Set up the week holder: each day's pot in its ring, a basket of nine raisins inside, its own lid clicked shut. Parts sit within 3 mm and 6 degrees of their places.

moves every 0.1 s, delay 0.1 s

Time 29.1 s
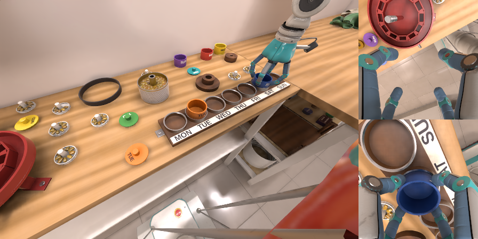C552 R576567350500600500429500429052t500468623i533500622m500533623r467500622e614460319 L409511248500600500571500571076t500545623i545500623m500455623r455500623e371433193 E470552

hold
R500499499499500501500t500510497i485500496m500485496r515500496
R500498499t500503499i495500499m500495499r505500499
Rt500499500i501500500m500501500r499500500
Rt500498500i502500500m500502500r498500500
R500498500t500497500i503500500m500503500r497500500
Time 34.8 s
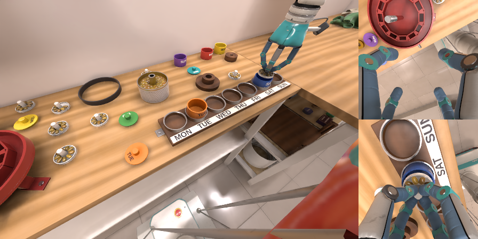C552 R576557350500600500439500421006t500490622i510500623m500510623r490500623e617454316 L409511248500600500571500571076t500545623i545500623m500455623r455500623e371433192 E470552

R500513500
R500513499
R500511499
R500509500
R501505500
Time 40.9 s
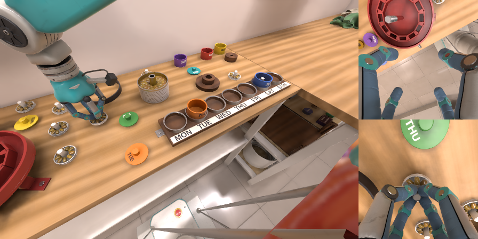C552 R440569312500600500439500421007t500489623i508500623m500509622r488500623e506488304 L409511248501600500571500571076t500545623i545500623m500455623r455500623e371432193 E470552

R541479501
R547481501
R550484500e542481533
R551487501e543481528
R551489502
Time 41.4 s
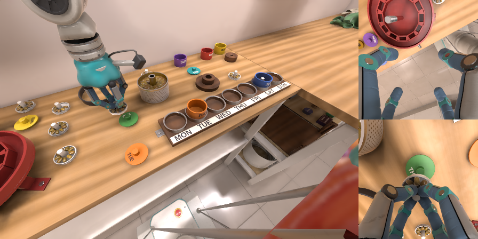C552 R460559312500600501439500421006t500489622i508500622m500509622r488500623e526477324 L409511248501600500571500571076t500545623i545500623m500455623r455500623e371432192 E470552

R552491503
R552493502
R552494502
R552495502
R551497502
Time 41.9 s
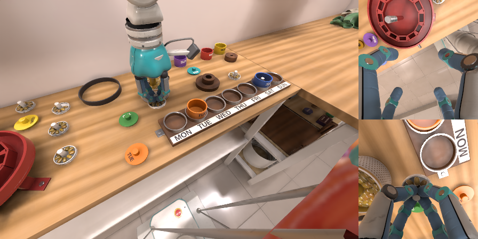C552 R488555314500600500439500421006t500489622i508500622m500509622r488500623e550470334 L409511248501600500571500571076t500545623i545500623m500455623r455500623e371432192 E470552

R547498501e541490503
R541498501e536489501
R530498500
R519499500
R508499500
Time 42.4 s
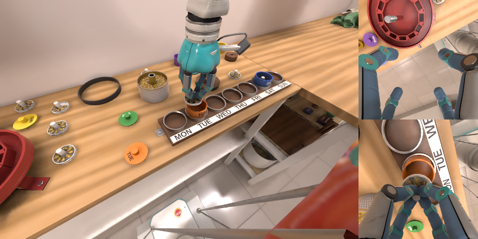C552 R511554315500600500439500421006t500489622i508500622m500509622r488500623e571465336 L409510248500600500571500571076t500545623i545500623m500455623r455500623e371432192 E470552

hold
R500499499
hold
hold
R501504499
R501510499
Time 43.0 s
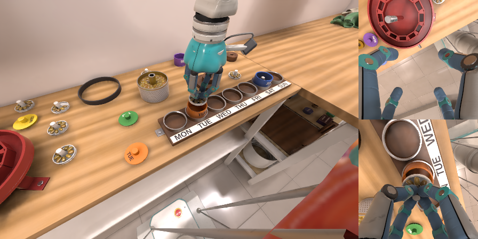C552 R513554315500600500439500421006t500489622i508500622m500509622r488500623e572465336 L409510248500600500571500571076t500545623i545500623m500455623r455500623e371432192 E470552

R501513499
R501512499501500501500
R501512499
R500513499
R500512500
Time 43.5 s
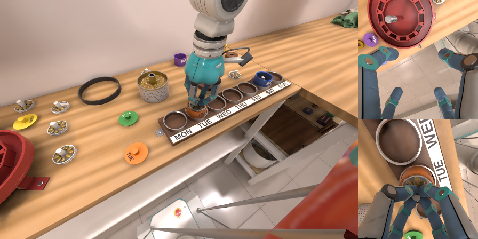C552 R513561315499600501439500421006t500489622i508500622m500509622r488500623e571470335 L409510248500600500571500571076t500545623i545500623m500455623r455500623e371432192 E470552

R500510500
hold
hold
hold
R500499499499500499500t500505497i493500496m500493496r508500496
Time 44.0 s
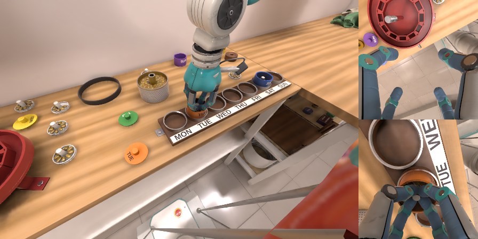C552 R513565315499600501439500421006t500489622i508500622m500509622r488500623e571473335 L409510248500600500571500571076t500545623i545500623m500455623r455500623e371432192 E470552

Rt500499500i499500500m500499500r501500500
R500498500t500499500i501500500m500502500r499500500
Rt500498500i503500500m500503500r497500500
R501497499t500497499i504500499m500504499r496500499
R500495499t500492500i511500500m500509500r492500500
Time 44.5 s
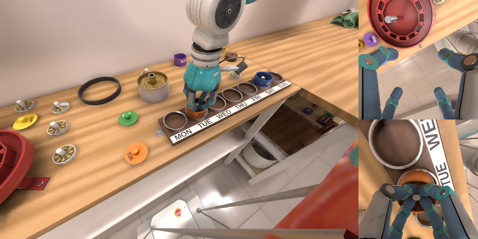C552 R513565315500600500439500421012t500487622i511500622m500512622r485500623e571472335 L409510248500600500571500571076t500545623i545500623m500455623r455500623e371432192 E470552

R500490500t500491500i514500500m500510500r490500500
R499486499t500493501i510500501m500509501r493500501
R494487495500499500500
R486490489
R473492480500498500500t500499500
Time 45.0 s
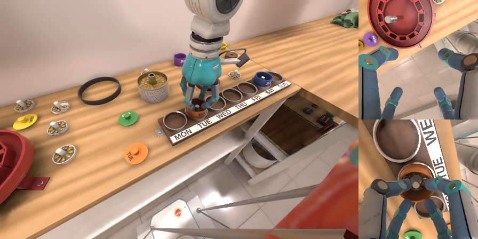C552 R511560314500600500440500420031t500478623i522500623m500522623r477500623e570470336 L409510248500600500571500571076t500545623i545500623m500455623r455500623e371432192 E470552

R463495473500497500500
R459500467500496500500
R460505465500496500500e449514490
R460509464500496500500
R461511465500496500500
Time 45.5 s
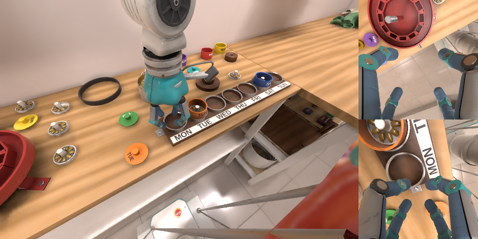C552 R489562296501600500445500416032t500477623i523500623m500523623r477500623e544477332 L409511249500600500571500571076t500545623i545500623m500455623r455500623e371432193 E470552

R463511468500496500500
R466508473500497501500
R475506481500498501500
R485504489
R493502495
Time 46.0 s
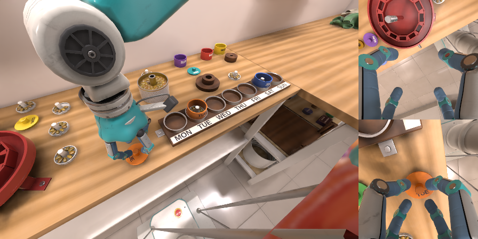C552 R474567285500600500449500414032t500477623i523500623m500523623r477500623e528484324 L409511248500600500571500571076t500545623i545500623m500455623r455500623e371433193 E470552

hold
hold
R501498500
R501499500t500504500i496500500m500497500r505500500
R501506500i495500500m500496500
R501512499500499500500t500505500i495500500r506500500
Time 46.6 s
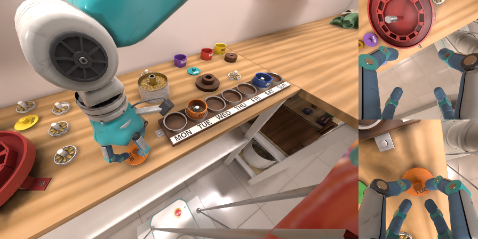C552 R473567284500600500449500414031t500478623i522500623m500522623r477500623e527485323 L409511248500600500571500571076t500545623i545500623m500455623r455500623e371432193 E470552

R501513499t500505500i495500500m500496500r506500500
R501511500t500505500i495500500m500496500r506500500
R500507500t500505500i495500500m500496500r506500499
R500503499t500505500i495500500m500496500r506500499
Rt500505500i495500500m500496500r506500500
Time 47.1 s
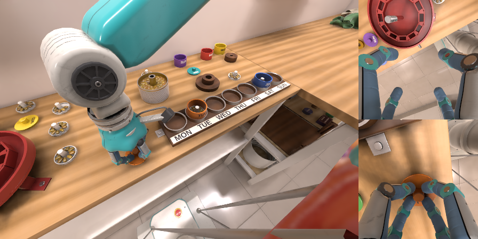C552 R473573284500600500450500413018t500486623i515500623m500517623r486500623e527489322 L409511248500600500571500571076t500545623i545500623m500455623r455500623e371433193 E470552

Rt500505500i499500500m500495500r501500500
Rt500504498i493500497m500494498r507500497
R501499499t500512493i481500489m500483490r518500489
R501493499500498500500t500519486i471500479m500473480r528500479
R502486501500496500500t500520486i469500477m500471478r530500477
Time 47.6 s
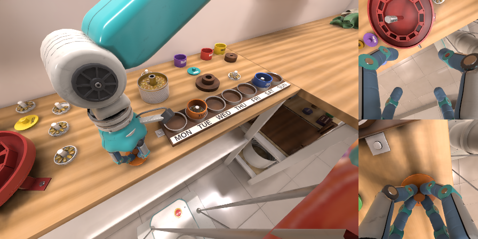C552 R473573284500600500450500413011t500490623i513500623m500514623r489500623e527489322 L409511248500600500571500571076t500545623i545500623m500455623r455500623e371432193 E470552

R507480505500490500500
R512479509500485500500r528500479
R516481511500482500500i470500477e512478513
R517485512500482500500
R517488513500482500500
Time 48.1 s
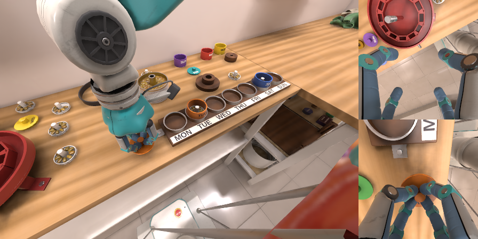C552 R479564288500600500472500404009t500490622i512500623m500513622r490500622e530480326 L409511248501600500571500571076t500545623i545500623m500455623r455500623e371432193 E470552

R517490513500482500500
R518491513500482500500
R517492512500482500500
R517493512500482500500
R517494513500482500500
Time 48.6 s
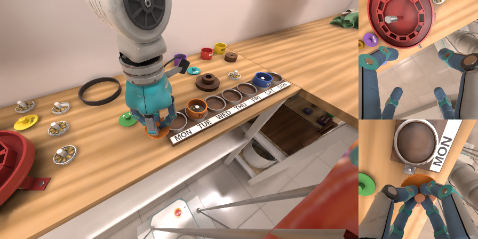C552 R488559295500600500505500400009t500490622i512500623m500513622r490500622e539472331 L409511249500600500571500571076t500545623i545500623m500455623r455500623e371432192 E470552

R517495513500482500500
R517495513500482500500
R517496513500482500500
R517496513500482500500e516487504
R517496513500482500500e515488503
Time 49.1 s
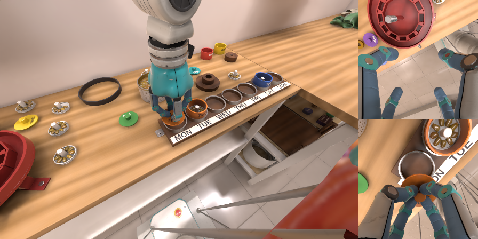C552 R497557302500600499538499408009t500490622i512500623m500513622r490500622e549467334 L409511248500600500571500571076t500545623i545500623m500455623r455500623e371432192 E470552

R518497513500482500500e516488503
R519497514501482500500
R519496515501482501500
R520497515500482500500
R520498515500483500500
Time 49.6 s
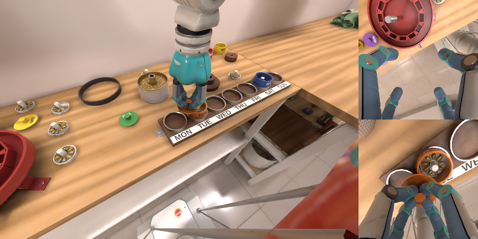C552 R508556311500600500569500428009t500490622i512500623m500513622r490500622e560459336 L409511248500600500571500571076t500545623i545500623m500455623r455500623e371432192 E470552

R517500512500486500500i470501477m501471478r527501480
R512501508500490500500
R507500504500495500500
hold
hold
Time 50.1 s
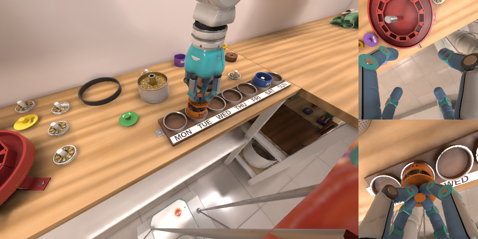C552 R513556315500600500579500439009t500490622i512500623m500513622r490500622e565457336 L409511248500600500571500571076t500545623i545500623m500455623r455500623e371432192 E470552

R500499499
R500500499
R499505500
R498509500i470501477m501471478r527501480
R498509500i470501477m501471478r527501480
R499508500501500500500i470501477m501471478r527501480
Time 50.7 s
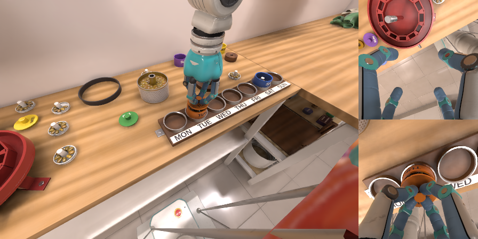C552 R512559315500600500579500439009t500490622i512500623m500513622r490500622e565459336 L409511248500600500571500571076t500545623i545500623m500455623r455500623e371432192 E470552

R500508500i470501477m501471478r527501480
R501509499i470501476m501471478r527501480
R501511500i470501478m502471478r527501480
R501514500m500472480r528500479
R501514500
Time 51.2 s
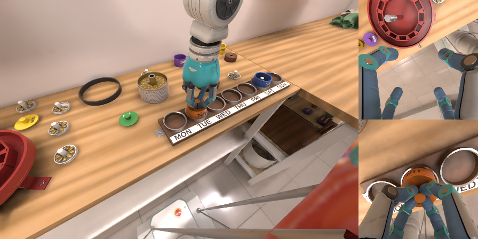C552 R512562316500600501579501439009t500491622i512500622m500513622r490500622e563462337 L409511249500600500571499571076t500545623i545500623m500455623r455500623e371432193 E470552

R501513500
R501507500
R501501500
R501496500
R501492500
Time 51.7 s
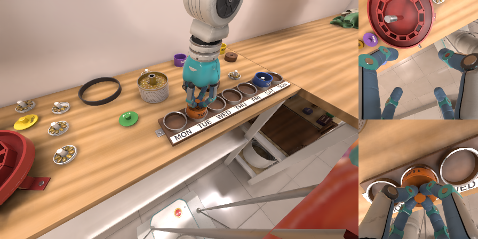C552 R512561315500600501579500439009t500491622i512500622m500513622r490500622e563462336 L409511248501600500571500571076t500545623i545500623m500455623r455500623e371432192 E470552

hold
R500496499
hold
hold
R500501500
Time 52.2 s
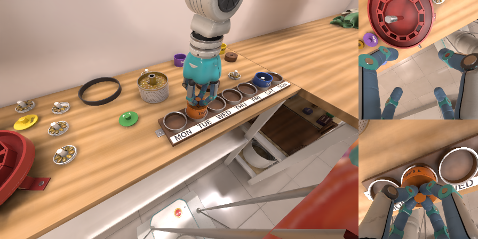C552 R512560315500600500579500439009t500491622i512500622m500513622r490500622e564460336 L409511249500600500571500571076t500545623i545500623m500455623r455500623e371432192 E470552

R500504500499499500500
hold
hold
hold
R501499500501500500500t500514491i476500485m500478486r522500485
Rt500505497i491500496m500492496r508500496
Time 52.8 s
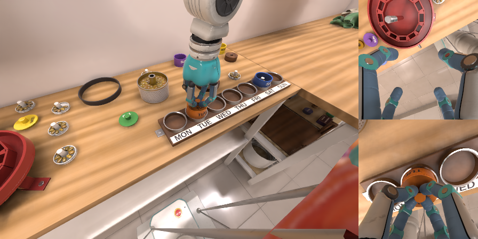C552 R512561315500600499580499440009t500491622i512500622m500513622r490500622e564461336 L409511248500600500571500571076t500545623i545500623m500455623r455500623e371432192 E470552

R500498499t500499500i501500500m500501500r499500500
Rt500498500i502500500m500502500r498500500
R500498500500500501500t500497500i503500500m500503500r497500500
R501497500t500496500i503500500m500503500r497500500
R501492499t500487500i512500500m500512500r487500500
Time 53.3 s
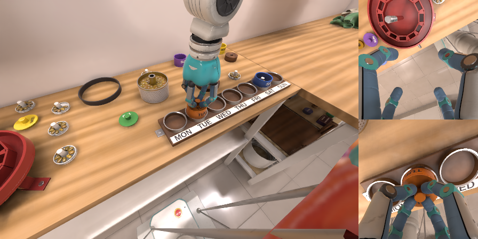C552 R512561316500600500580500440015t500488622i515500623m500516623r487500623e564461336 L409511248500600500571500571076t500545623i545500623m500455623r455500623e371432192 E470552

R502486500t500480501i519500500m500520501r480500501
R508484507500502500500t500476501i525500500m500526501r473500501
R515485517500504500500t500480500i521500500r478500500
R525490528500506500500t500487500m500511500
R533494536500507500500e534487495
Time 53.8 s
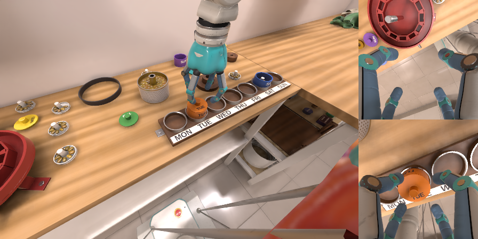C552 R515555319500600500578500437065t500462623i538500623m500540624r462500624e570456336 L409511248501600500571500571076t500545623i545500623m500455623r455500623e371432192 E470552

R537498539500508500500 Le499501500
R537500539500509500500
R535501536500508500500
R530499533501507500500
R522500524500505500500
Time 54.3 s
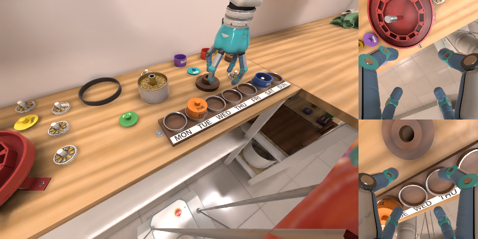C552 R534555339499600500568501427075t500455623i545500623m500544624r455500623e588453332 L409511248500600500571500571076t500545623i545500623m500455623r455500623e371433192 E470552

R514500514
R506499506500501499500
hold
R500499500501500500500
hold
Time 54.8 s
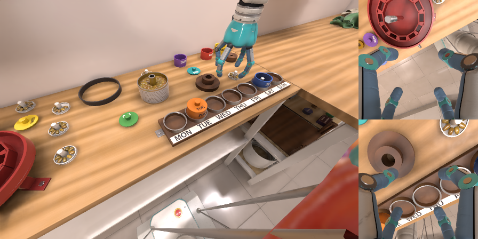C552 R540555346500600500564500423075t500455623i545500623m500544624r455500623e592453331 L409511248500600500571500571076t500545623i545500623m500455623r455500623e371433192 E470552

hold
B500500501
B503500510
B509500526
R499499500 B514501545
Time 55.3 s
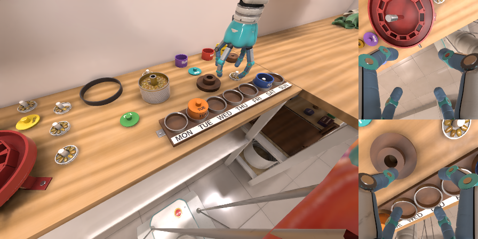C552 R540555347500600501565501424075t500455623i545500623m500544624r455500623e593453330 L409511249500600500571500571076t500545623i545500623m500455623r455500623e371433194 E470552

R497499501 L498500500 B518502558
B519503563
B519504556
B516507541
B512508522
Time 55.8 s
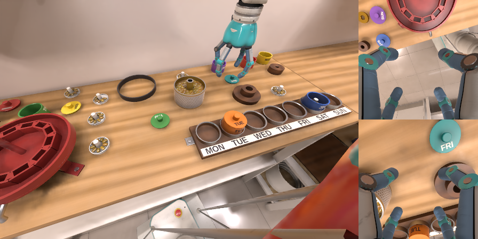C552 R540555347500600501565501424075t500455623i545500623m500544624r455500623e594453328 L409511248500600500571500571076t500545623i545500623m500455623r455500623e371433194 E470552

R501499499 B506510504
R503498498 L502498499
hold
R502498498
hold
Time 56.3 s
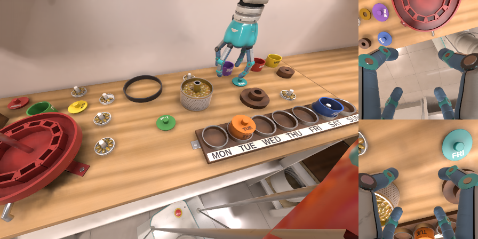C552 R540555347500600501565501424075t500455623i545500623m500544624r455500623e592453331 L409511248500600500571500571076t500545623i545500623m500455623r455500623e371433193 E470552

hold
hold
hold
hold
hold
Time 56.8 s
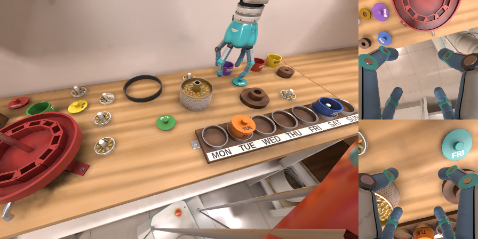C552 R541555347500600501565501424075t500455623i545500623m500544624r455500623e592453331 L409511249500600500571500571076t500545623i545500623m500455623r455500623e371433193 E470552

R502501506500505501500 B500500500
R505502512500510501500
R506503514500515502500
R506504517500517502500
R505504519501518502500
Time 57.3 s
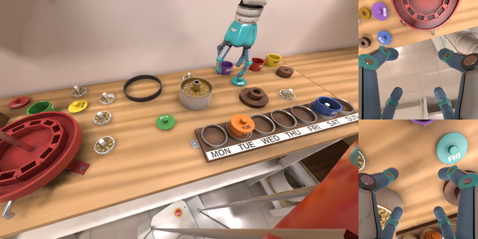C552 R542557352498600501551502414075t500455623i545500623m500544624r455500623e593454331 L409511249500600500571500571076t500545623i545500623m500455623r455500623e371433193 E470552

R505503518501518502500
R505501516501518502500
R504501515501518502500
R504502516502518502500
R504502516502518502500e497500501
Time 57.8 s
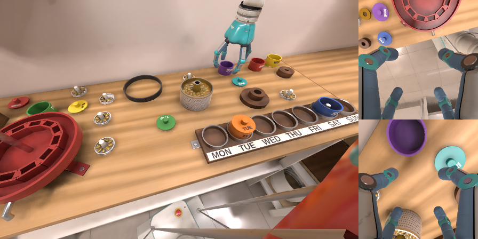C552 R545559361495600504520505402075t500455623i545500623m500544624r455500623e593457330 L409511249500600500571500571076t500545623i545500623m500455623r455500623e371433193 E470552

R505501516502518501500e495500502
R505501516502518501500
R506502516502518501500
R506503517502518501500
R506503517502518501500
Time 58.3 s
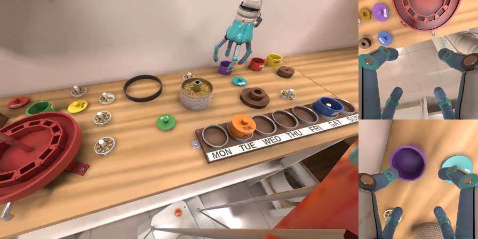C552 R547560370495599509486508401075t500455623i545500623m500544624r455500623e592458331 L409511249500600500571500571076t500545623i545500623m500455623r455500623e371433192 E470552

R506503517502518501500
R505503515502515501500
R504502512502511501500
R503501507501506500500
R502500502500502500500
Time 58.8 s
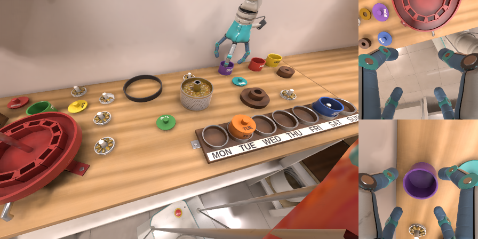C552 R550562379496599514460511409075t500455623i545500623m500544624r455500623e590461332 L409511249500600500571500571076t500545623i545500623m500455623r455500623e371433192 E470552

hold
hold
R501506498t500504500i496500500m500496500r504500500
R501514498t500505500i495500500m500495500r505500500
R501516498t500505500i495500500r505500500
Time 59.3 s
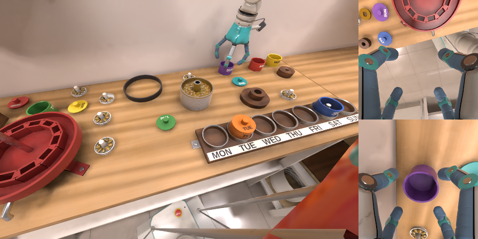C552 R550564378496599513459511409072t500457623i543500623m500543624r457500623e590462332 L409511249500600500571500571076t500545623i545500623m500455623r455500623e371433192 E470552

R500513500t500505500i495500500m500495500r505500500
R500508500t500505500i495500500m500494500r505500500
R500503499t500506500i495500500r505500500
R501500499t500506500i495500500m500494500r505500500
Rt500506500i495500500m500494499r505500500
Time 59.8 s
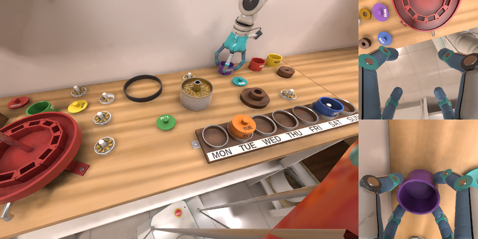C552 R550570378496599513460511409057t500465624i536500623m500536624r464500623e588467332 L409511249500600500571500571076t500545623i545500623m500455623r455500623e371433192 E470552

Rt500501499i495500500m500499499r505500500
R501497499t500503499i498500500m500497499r501500500
R501492499t500508498i491500498m500489497r509500498
R503487498t500514496i483500494m500481494r516500495e504489499
R514483490500501500500t500516495i478500492m500477492r521500493e514482495 Le500500501
R526482482i479500493e525478490
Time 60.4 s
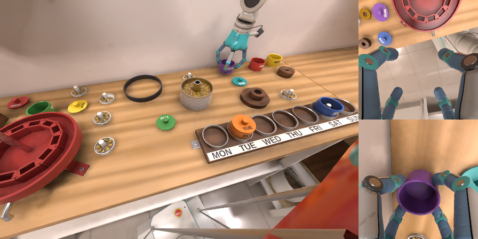C552 R551567378496599513460511409053t500468623i533500623m500534623r467500623e589465332 L409511249500600500571500571076t500545623i545500623m500455623r455500623e371433192 E470552

R537483476500501500500i480500493
R543486473500502500500m500478493
R546488473500502500500
R547490474
R548492476500501500500
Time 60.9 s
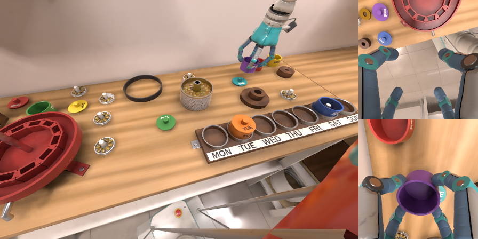C552 R573559365497599514457511411052t500468623i533500623m500533623r467500623e611453320 L409511249500600500571500571076t500545623i545500623m500455623r455500623e371433192 E470552

R549493478500502500500
R551493481500502500500
R552494484500502500500
R552495484500502500500
R551496482500502500500
